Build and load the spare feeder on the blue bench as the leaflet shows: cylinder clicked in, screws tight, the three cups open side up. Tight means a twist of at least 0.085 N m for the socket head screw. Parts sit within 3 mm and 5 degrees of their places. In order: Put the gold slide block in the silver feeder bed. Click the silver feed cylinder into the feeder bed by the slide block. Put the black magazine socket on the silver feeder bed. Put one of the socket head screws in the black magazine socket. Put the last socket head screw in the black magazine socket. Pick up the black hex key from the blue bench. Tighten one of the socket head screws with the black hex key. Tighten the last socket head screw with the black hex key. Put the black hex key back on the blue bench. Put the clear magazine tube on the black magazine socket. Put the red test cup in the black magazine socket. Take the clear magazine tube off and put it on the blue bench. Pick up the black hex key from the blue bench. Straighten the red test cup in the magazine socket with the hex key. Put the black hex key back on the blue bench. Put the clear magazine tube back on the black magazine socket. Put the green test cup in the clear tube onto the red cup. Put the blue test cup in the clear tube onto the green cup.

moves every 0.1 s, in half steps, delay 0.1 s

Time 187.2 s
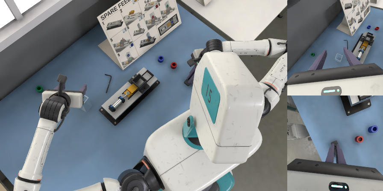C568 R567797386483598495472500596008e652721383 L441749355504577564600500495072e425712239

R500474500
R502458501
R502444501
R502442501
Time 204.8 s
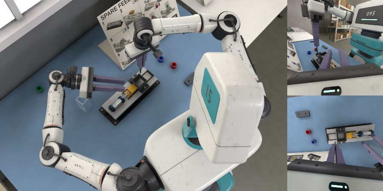C568 R507766388500600500415500447004e581704397 L490761362598518501505475403029e432746287

hold
hold
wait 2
R481500487
R464502476
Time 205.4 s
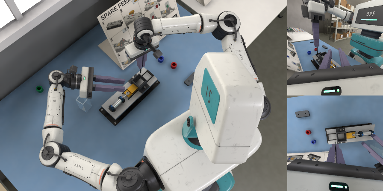C568 R506766387500600500415500447004e580704396 L490760362598518501505475403029e432745287

R462504477
R470506483
R485504490
hold
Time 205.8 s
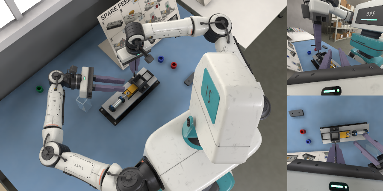C568 R499767383500600500415500447004e573704394 L490760362598518501505475403029e432745287

hold
hold
R499500502
R499502502
R500506500
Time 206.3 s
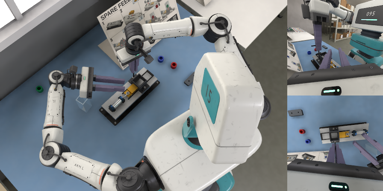C568 R499767383500600500415500447004e573704394 L490760362598518501505475403029e432745287

R500508500
R500508500
R500508500
hold
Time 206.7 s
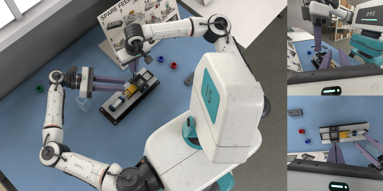C568 R499768383500600500415500447004e573705394 L490760362598518501505475403029e432745287

hold
R500502500500546500500
R500502500500592500500
R500502500500606500500
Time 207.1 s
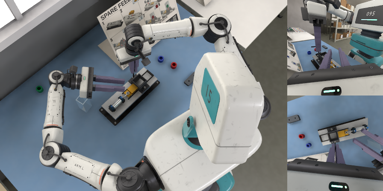C568 R499768383500600500402500479004e573704394 L490760362598518501505475403029e432745287

R500502500499606502500
R500500500499608502500e501486498
R500500500500608500500
R500502500500606500500
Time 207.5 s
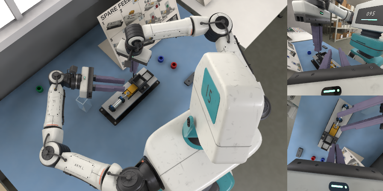C568 R499768383500600500418500558004e573702394 L490760362598518501505475403029e432745287

R500502500499606502500
R500502500499608502500
R500502500500608500500e498484495
R500502500500606500500
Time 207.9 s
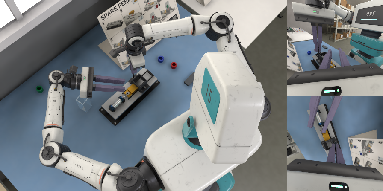C568 R499768383500600500487500599004e574699393 L490760362598518501505475403029e432745287

R500502500500606500500
R500502500500608500500
R498502499500600500500e498482493
R500500500500562500500
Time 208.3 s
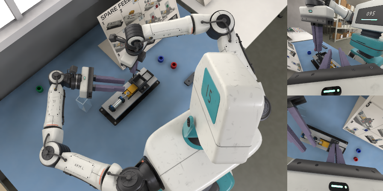C568 R499768383500600500562500578004e574696392 L490760362598518501505475403029e432745287

L500500500
hold
R500500500500500500500
hold
R500500500500506500500
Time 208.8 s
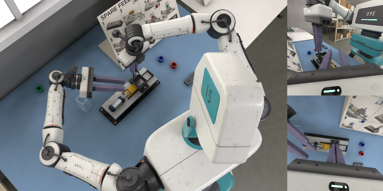C568 R499768383500600500570500572004e574695392 L490760362598518501505475403029e432745287

R500500500500542500500
R500500500500580500500
R500500500500596500500
R500500500500598500500
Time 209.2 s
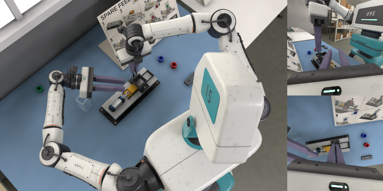C568 R499768383500600500596500529004e574693391 L490760362598518501505475403029e432745287

R500500500501598498500
R500500500501598498500
R500500500500598500500e498476489
R500500500500598500500
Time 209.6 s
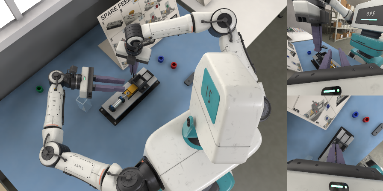C568 R499768383500600500589500455004e573689389 L490760362598518501505475403029e432745287

R500500500501598498500
R500500500501590498500
R500500500500556500500
hold
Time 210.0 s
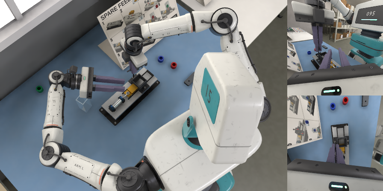C568 R499768383500600500547500412004e572685387 L490761362598518501505475403029e432745287

R500500500500502500500
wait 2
R500496500
R500492500500496500500
R500490500500492500500
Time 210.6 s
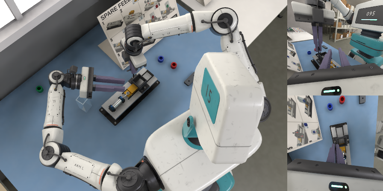C568 R499768383500600500546500411004e572685387 L490761362598518501505475403029e432745287

R500494500500482500500
R500498500500448500500
R500500500500412500500
R500502500500398500500
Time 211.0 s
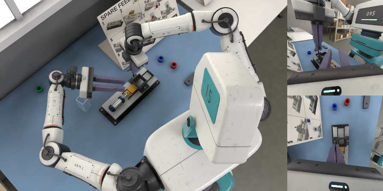C568 R499767383500600500571500429004e573687388 L490760362598518501505475403029e432745287

R500500500500396500500
R500500500500396500500
R502500501500396500500
R502500501500394500500
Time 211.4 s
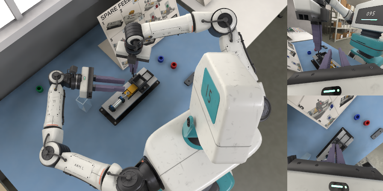C568 R499767383500600500600500502004e573692390 L490760362598518501505475403029e432745287

R500500500500394500500
R500500500500396500500e500510504
R500502500500396500500
R500500500500394500500
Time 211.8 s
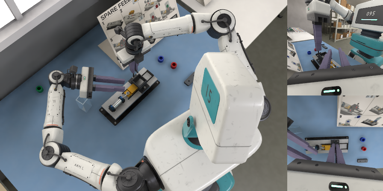C568 R499767383500600500568500574004e574695392 L490760362598518501505475403029e432745287

R500500500500394500500
R500500500500396500500
R499500502500396500500
R500500500500396500500
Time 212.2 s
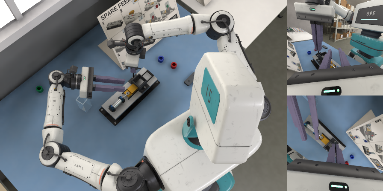C568 R499767383500600500493500600004e574699393 L490761362598518501505475403029e432745287

R500500500500396500500
R500500500500394500500
R499500502500394500500e499508502
R500500500500396500500
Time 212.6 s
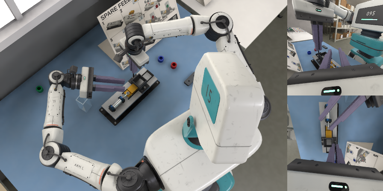C568 R499767383500600500423500563004e574702394 L490761362598518501505475403029e432745287

R500500500500396500500
R500502500501394498500
R500502500501394498500
R498500499500396500500
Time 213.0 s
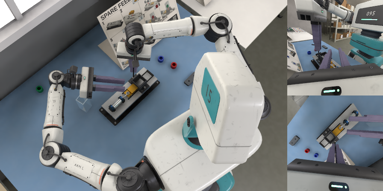C568 R499767383500600500401500488004e573704394 L490761362598518501505475403029e432745287

R500500500500396500500
R500500500500394500500
R498498499500402500500e498502499
R500500500500440500500
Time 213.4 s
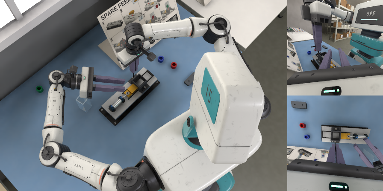C568 R499767383500600500440500420004e573706394 L490761362598518501505475403029e432745287

hold
hold
R500500500500500500500
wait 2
R501500498
hold
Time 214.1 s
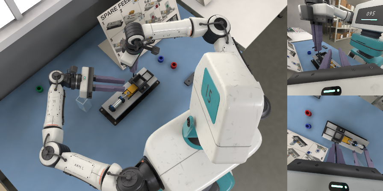C568 R499767383500600500455500411004e573706395 L490760362598518501505475403029e432745287

R501502498
R500504500
R500508500
R500508500
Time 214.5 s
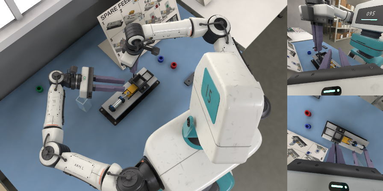C568 R499768383500600500454500411004e573707395 L490760362598518501505475403029e432745287

R500504500500498500500
R500502500
hold
hold
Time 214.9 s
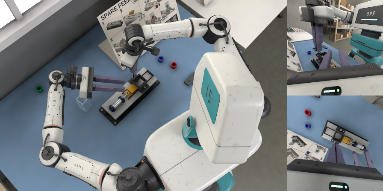C568 R499768383500600500455500411004e573707395 L490760362598518501505475403029e432745287

R500502500500546500500
R500502500500592500500
R500502500500606500500
R500502500498606499500
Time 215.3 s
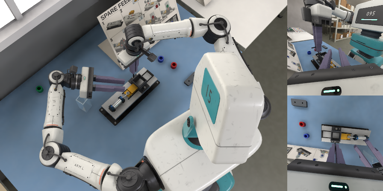C568 R499768383500600500415500447004e573706395 L490760362598518501505475403029e432745287

R500502500498606499500e499488497
R500502500500606500500
R501502498500606500500
R501502498500606500500
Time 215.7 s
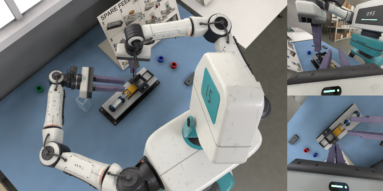C568 R499768383500600500403500525004e573703394 L490760362598518501505475403029e432745287

R501502498500606500500
R500502500500606500500
R500502500499606502500e503484497
R500502500499606502500
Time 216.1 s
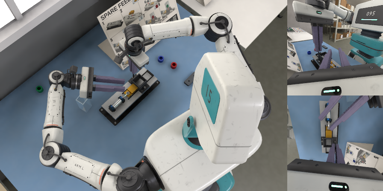C568 R499768383500600500452500588004e574701393 L490761362598518501505475403029e432745287

R500502500500606500500
R500500500498606499500
R500502500500604500500
R500502500500604500500
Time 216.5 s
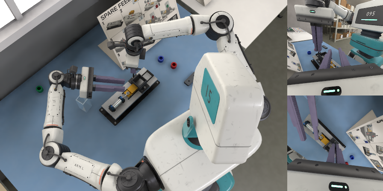C568 R499768383500600500531500595004e574698393 L490760362598518501505475403029e432746287

R500500500500606500500
R500500500500606500500e500480494
R500500500500606500500
R500500500500606500500
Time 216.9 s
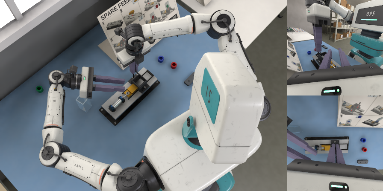C568 R499768383500600500591500542004e574695392 L490760362598518501505475403029e432745287

R500500500501604498500
R500500500501604498500
R500500500500606500500
R500502500500606500500
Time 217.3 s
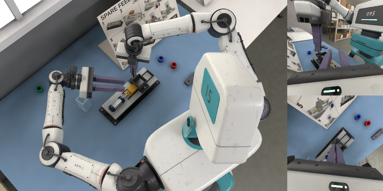C568 R499769383500600500593500463004e573691390 L490761362598518501505475403029e432745287

R500500500501606498500e499474487
R500500500501598498500
R500500500501560498500
R500500500500520500500
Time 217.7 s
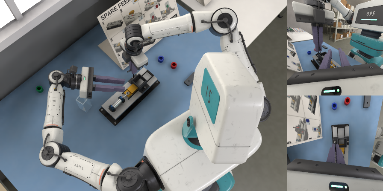C568 R499769383500600500551500414004e572687388 L490760362598518501505475403029e432745287

hold
R500500500500500500500
hold
R500496500500498500500
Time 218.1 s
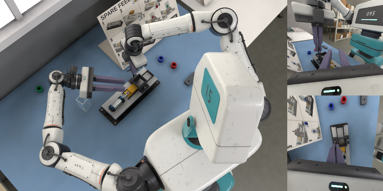C568 R499769383500600500549500413004e573687388 L490761362598518501505475403029e432745287

R500492500500496500500
R500490500500492500500
R501494498500482500500
R500498500500448500500
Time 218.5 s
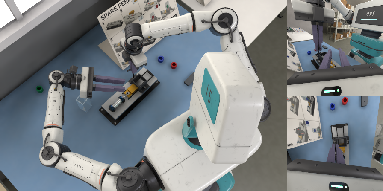C568 R499767383500600500556500417004e573687388 L490760362598518501505475403029e432745287

R500500500500412500500
R500502500500398500500
R500502500500396500500
R500500500500396500500
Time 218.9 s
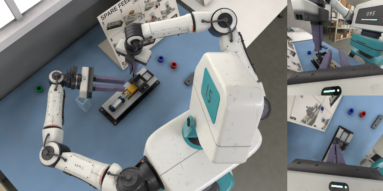C568 R499767383500600500597500476004e573691390 L490760362598518501505475403029e432745287

R500500500500396500500
R502500501500396500500
R500500500500394500500
R500500500500394500500
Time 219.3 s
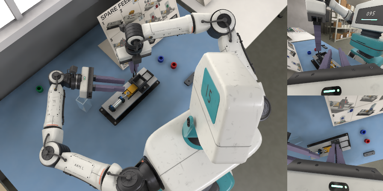C568 R499767383500600500584500554004e573695392 L490760362598518501505475403029e432745287

R500500500500396500500e505508504
R500500500500396500500
R500500500500394500500
R499500502500394500500
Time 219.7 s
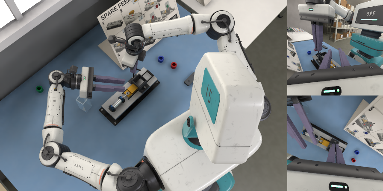C568 R499767383500600500519500598004e574698393 L490760362598518501505475403029e432745287

R500500500500396500500
R500500500500396500500
R500500500500396500500
R500502500500396500500
